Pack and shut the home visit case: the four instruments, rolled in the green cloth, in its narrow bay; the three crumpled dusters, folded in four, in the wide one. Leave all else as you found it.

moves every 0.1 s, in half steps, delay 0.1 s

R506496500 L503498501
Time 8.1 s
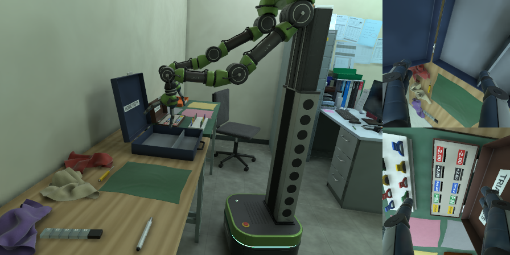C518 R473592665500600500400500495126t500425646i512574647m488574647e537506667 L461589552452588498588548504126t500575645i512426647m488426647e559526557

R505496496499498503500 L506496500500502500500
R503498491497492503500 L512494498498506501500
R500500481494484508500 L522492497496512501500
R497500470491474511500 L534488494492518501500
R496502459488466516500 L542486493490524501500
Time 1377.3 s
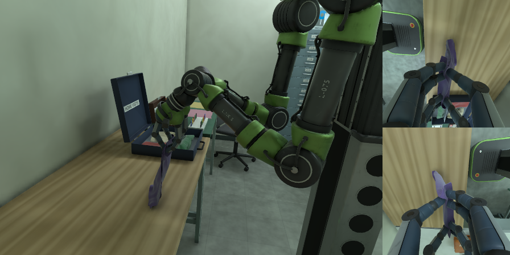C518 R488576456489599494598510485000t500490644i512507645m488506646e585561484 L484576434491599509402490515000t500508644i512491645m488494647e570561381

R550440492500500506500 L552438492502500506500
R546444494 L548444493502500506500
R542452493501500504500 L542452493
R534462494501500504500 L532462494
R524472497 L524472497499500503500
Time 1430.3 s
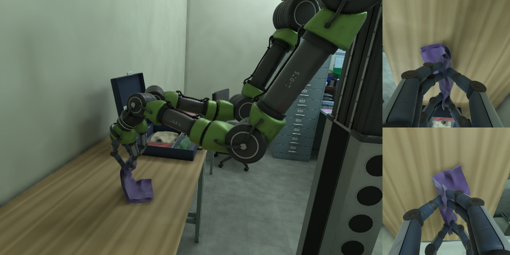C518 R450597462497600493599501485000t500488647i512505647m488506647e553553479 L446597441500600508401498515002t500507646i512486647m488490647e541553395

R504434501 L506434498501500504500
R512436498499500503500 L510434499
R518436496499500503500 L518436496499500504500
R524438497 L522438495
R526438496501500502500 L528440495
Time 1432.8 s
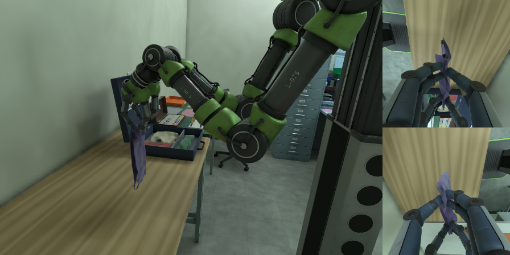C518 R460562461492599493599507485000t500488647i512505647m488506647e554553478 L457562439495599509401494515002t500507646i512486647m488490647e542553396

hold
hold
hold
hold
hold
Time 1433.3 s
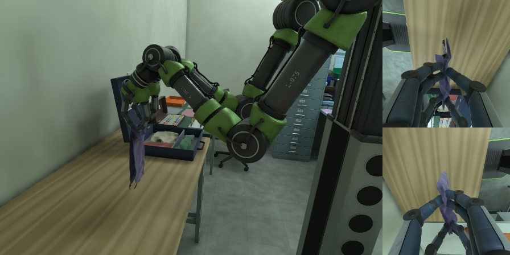C518 R460562461492599493599507485000t500488647i512505647m488506647e554553478 L457562439495599509401494515002t500507646i512486647m488490647e542553396

hold
hold
hold
hold
hold
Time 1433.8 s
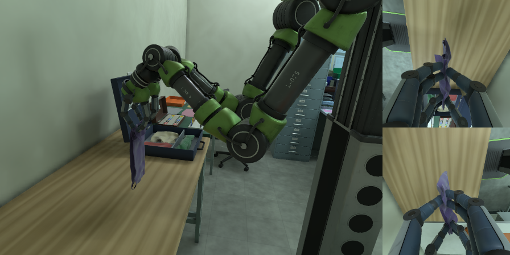C518 R460562461492599493599507485000t500488647i512505647m488506647e554553478 L457562439495599509401494515002t500507646i512486647m488490647e542553396

hold
hold
hold
hold
hold
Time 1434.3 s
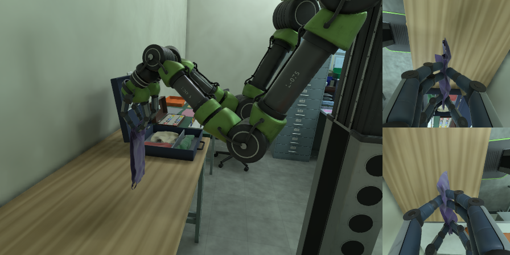C518 R460562461492599493599507485000t500488647i512505647m488506647e554553478 L457562439495599509401494515002t500507646i512486647m488490647e542553396

hold
hold
hold
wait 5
R510498499501500502500 L510498497
R518500498 L518500496499500503500
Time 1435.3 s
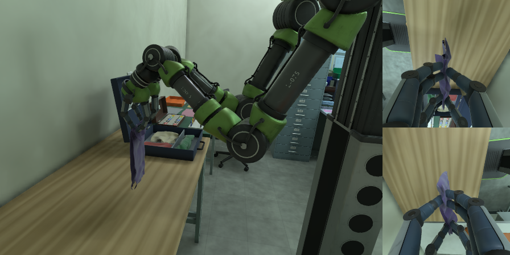C518 R460562461492599493599507485000t500488647i512505647m488506647e554553478 L457562439495599509401494515002t500507646i512486647m488490647e542553396

R536502495 L536502493
R550504492501500502500 L550502492
R568504489 L568504489501500502500
R578506488501500504500 L578504488501500504500
R584506486 L584506486
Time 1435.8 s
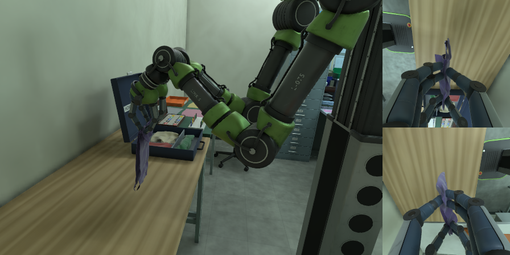C518 R469563460491599493598508485000t500488647i512505647m488506647e560555478 L465563437493599509401492515002t500507646i512486647m488490647e547556394

R586508487 L586506485
R586506487501500502500 L586508485501500502500
R586508487501500502500 L586508487501500502500
R586508487501500504500 L586508487501500504500
R586508487 L586506487
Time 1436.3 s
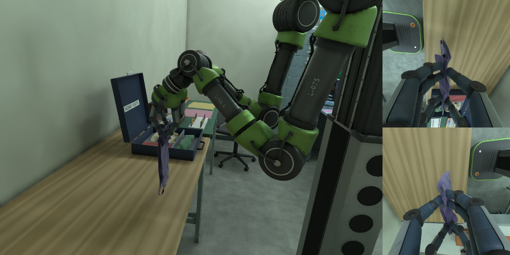C518 R486565457488599494598510485000t500488647i512505647m488506647e575560481 L482565435491599510402490515002t500507646i512486647m488490647e561560387

R584508486 L584508486
R582510487 L582510487
R578514488 L578514488
R576518488499500498500 L575516487
R572520490 L572520488499500498500
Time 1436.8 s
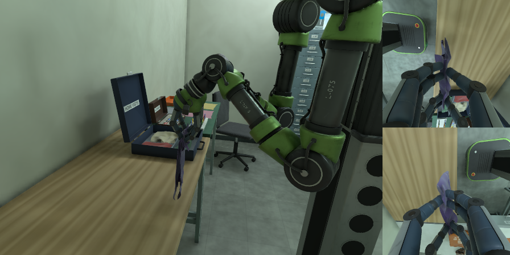C518 R502567454487599494598512485000t500488647i512505647m488506647e590561485 L498567432490599510402488514002t500507646i512486647m488490647e574561378

R570522490499500496500 L570522488499502496500
R566524490 L566524490
R562528491501500496500 L562526491499500496500
R554532491501500496500 L554532491499500496500
R544538494 L544538492
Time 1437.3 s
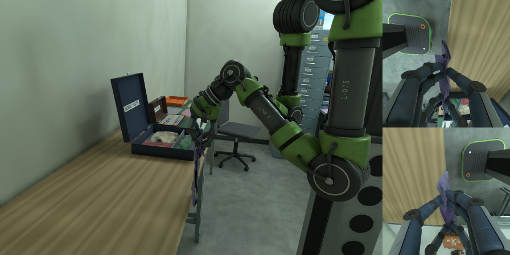C518 R515572452489599494598510485000t500488647i512505647m488506647e601561492 L511572430492599509402490515002t500507646i512486647m488490647e584561368

R534544495499500496500 L534544494499500496500
R526548496 L526548496
R520550496 L520550498
R516554497 L516552497
R510556499501500502500 L512554498501500502500
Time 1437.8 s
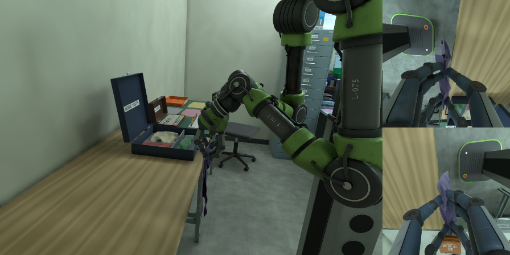C518 R521581451491599494599508485000t500488647i512505647m488506647e608559497 L517581429494599508401492515002t500507646i512486647m488490647e589559360

R506558500 L506558498
R500558500499500504500 L500558500501500504500
R498556501499500504500 L496556501502500506500
R492554502500500506500 L492554501
R488550502 L488550502502500506500
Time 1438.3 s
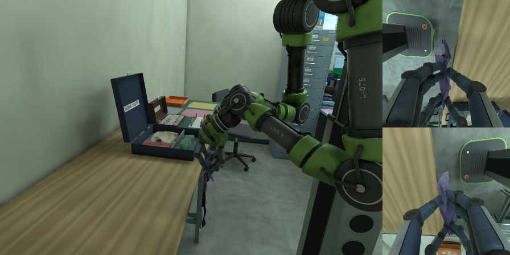C518 R522593451489599494598509485000t500488647i512505647m488506647e613558501 L518593429492599509402490515002t500507646i512486647m488490647e592557356

R484546503502500506500 L484546501
R480544504 L480542502502500506500
R477540505501500504500 L478540503
R472536505 L474536504
R468530506 L470530505
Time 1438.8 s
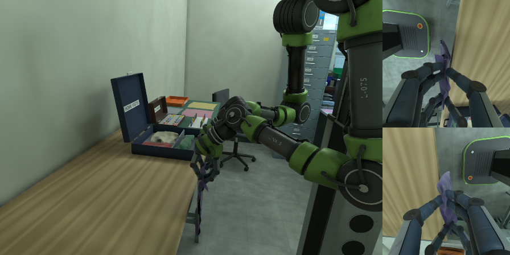C518 R518602452487599494598512485000t500488647i512505647m488506647e613558501 L514602429489599510402487515002t500507646i512486647m488490647e593557356

R464524505 L464524505500500500500
R460520506500500500500 L460520506
R460516506499500498500 L458516507499500498500
R470510505 L470510505
L484504501
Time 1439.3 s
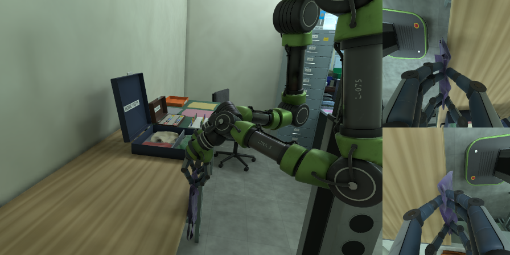C518 R510607453487599494598512485000t500488647i512505647m488506647e610559496 L506607431490599510402488515002t500507646i512486647m488490647e591559361

hold
hold
hold
hold
R486504502 L486504502499500498500
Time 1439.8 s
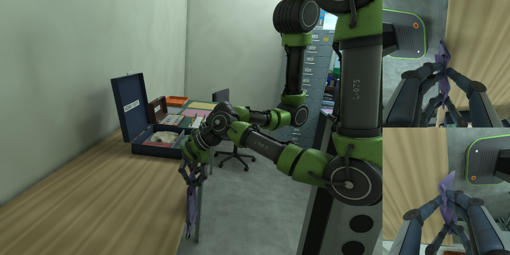C518 R509607453488599494598511485000t500488647i512505647m488506647e608560495 L505607431490599510402488515002t500507646i512486647m488490647e590559363

R472508505499500498500 L472508505
R458512507499500496500 L458512507499500496500
R454514508 L454512508
R451512509501500496500 L450512508499500496500
R449510510 L448510508
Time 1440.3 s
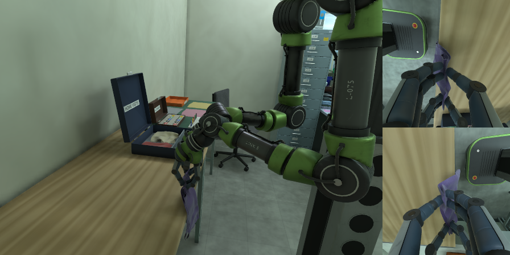C518 R502609454489599493598509485000t500488647i512505647m488506647e604561492 L498609432492599509402491515002t500507646i512486647m488490647e586560367

R446508509501500496500 L446508509501500496500
R444508509 L444508509
R444508507499500496500 L444506509
R442508510 L444508507499500498500
R442508510499500498500 L444506507499500496500
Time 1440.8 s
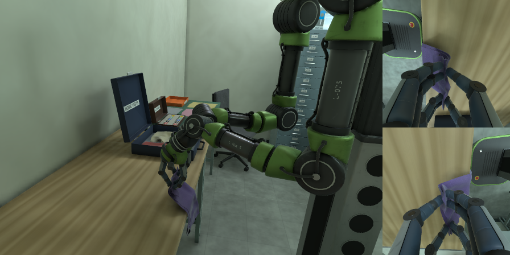C518 R491611456493599493599506485000t500488647i512505647m488506647e595561487 L487611434495599509401493515002t500507646i512486647m488490647e578561375

R442506510499500498500 L442506510
R442506510 L442506508
R442506510499500496500 L442506510499500498500
R442506510 L442506508499500498500
R442506510 L442506508499500498500
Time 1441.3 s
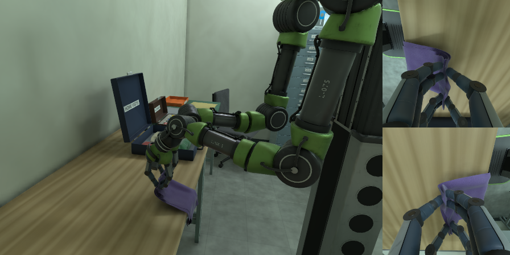C518 R478613458495600492599504485000t500488647i512505647m488506647e581561483 L474613436497600508401496515002t500507646i512486647m488490647e566561383

R442504510501500497500 L442504510499500498500
R442504510 L442504510499500498500
R442502510 L442502510
R442504510499500498500 L442502508499500498500
R442502508 L442502508
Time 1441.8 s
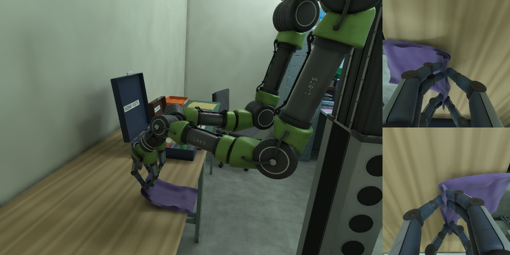C518 R467614460497600493599502485000t500488647i512505647m488506647e572559481 L463614438499600508401498515002t500507646i512486647m488490647e558559387

R440502509 L442502508499500498500
R440502509 L442502510
R442502510499500498500 L442502510
R444502509 L442502508500500500500
R444504509 L444504507
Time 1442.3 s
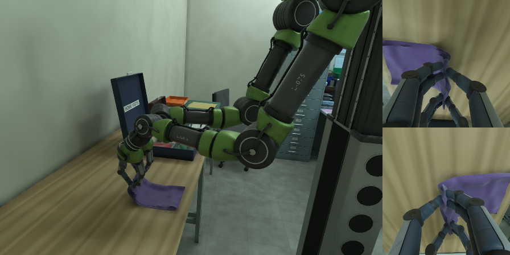C518 R455615462498600492599501485000t500488647i512505647m488506647e559555480 L451615440500600508401499515002t500507646i512486647m488490647e546556392

R448506508 L446506509
R451508509501500502500 L452508509
R454510508501500504500 L454508508501500504500
R456510508502500506500 L456510506
R456512508 L456510506502500506500
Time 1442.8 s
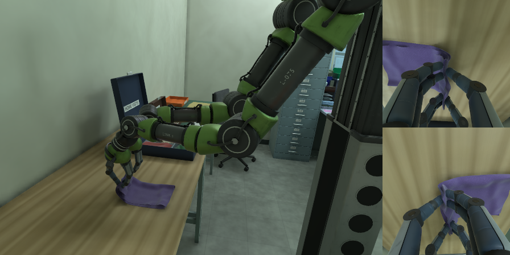C518 R444617464498600492599501485000t500488647i512505647m488506647e548550479 L440617441500600508401499515002t500507646i512486647m488490647e536551397

R458512507502500506500 L456512506
R456512508 L458512507502500506500
R460512506500500506500 L460512506500500506500
R463514508500502506500 L464514505500500506500
R468514506500502506500 L468514504500500506500
